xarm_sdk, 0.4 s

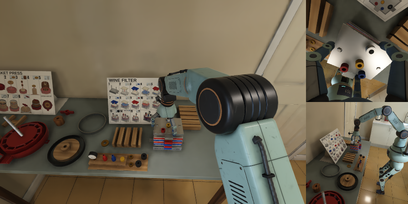R 562 157 993, 0 -1 -100, 1 -100 1, 121, tips 0 -67 148, 58 34 148, -61 37 147. Base. Head 1 40. Camera 56 212 1567, 77 2 -64, 3 -100 0
arm.set_servo_cartesian([561.9, 157.2, 993.0, 179.5, 0.2, 0.5])
arm.set_gripper_position(723)
arm.move_thumb(0.0, -66.5, 147.6)
arm.move_index(57.8, 34.4, 147.6)
arm.move_middle(-61.0, 37.5, 146.8)
base.move(0.0, 0.0, 0.0)
head.move(1.4, 39.6)

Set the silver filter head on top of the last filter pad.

arm.set_servo_cartesian([561.9, 156.3, 984.5, 179.4, 0.2, 0.5])
arm.set_gripper_position(633)
arm.move_thumb(-3.0, -38.6, 146.8)
arm.move_index(3.6, 16.4, 137.6)
arm.move_middle(4.5, 7.8, 132.8)
base.move(0.0, 0.1, 0.0)
